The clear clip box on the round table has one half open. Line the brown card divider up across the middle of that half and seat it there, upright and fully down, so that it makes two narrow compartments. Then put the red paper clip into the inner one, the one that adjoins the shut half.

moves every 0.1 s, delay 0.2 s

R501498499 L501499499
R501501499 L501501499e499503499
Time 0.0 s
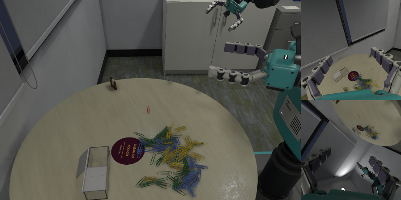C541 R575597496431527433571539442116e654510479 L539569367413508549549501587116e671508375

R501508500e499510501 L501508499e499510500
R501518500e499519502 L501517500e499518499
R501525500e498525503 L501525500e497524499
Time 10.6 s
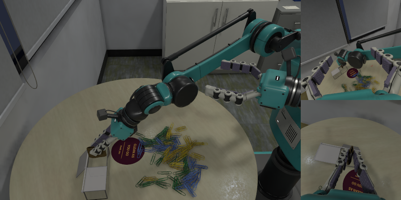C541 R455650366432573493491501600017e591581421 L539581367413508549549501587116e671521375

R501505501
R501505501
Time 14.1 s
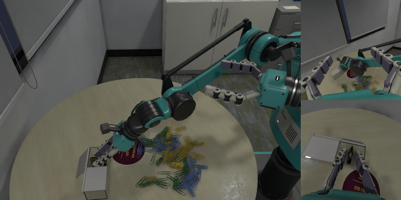C541 R455664366432573493491501600028e589589420 L539581367413508549549501587116e671521375

R511486502
R522475503501498499500
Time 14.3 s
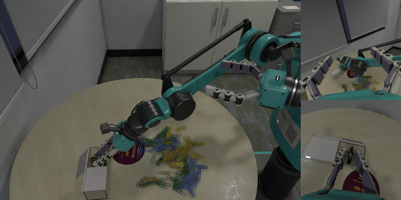C541 R455664366432573493491501600028e589589420 L539581367413508549549501587116e671521375

R533464507504495498500
R538460512509489496500
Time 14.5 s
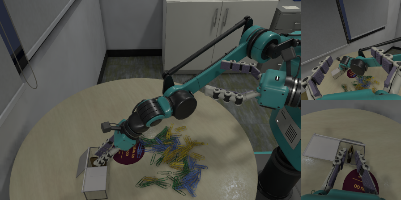C541 R457662366432573493491501600028e589587420 L539581367413508549549501587116e671521375

R535464520516482493500
R529472526521475490497
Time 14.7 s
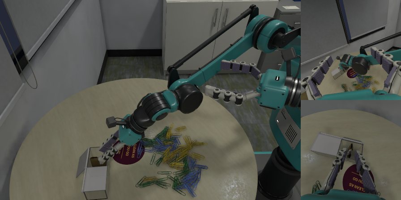C541 R462656367433574493488499599028e592578421 L539581367413508549549501587116e671521375

R522481530523470488500
R519488531523468488495
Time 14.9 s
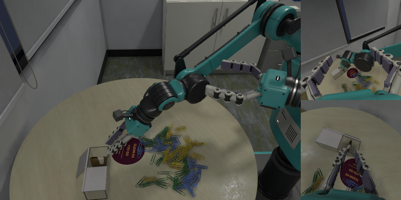C541 R468651371436577493478491597028e596568423 L540581367413508549549501587116e671521375

R517493531522467488500
R517496529521466488500
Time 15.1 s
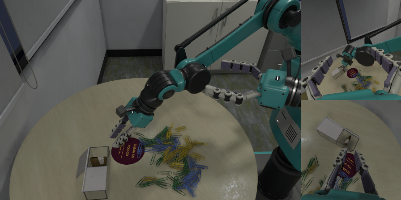C541 R472648375443582493461480590023e597563425 L539581367413508549549501587116e671521375

R517498528520465488500
R516500527518464488500
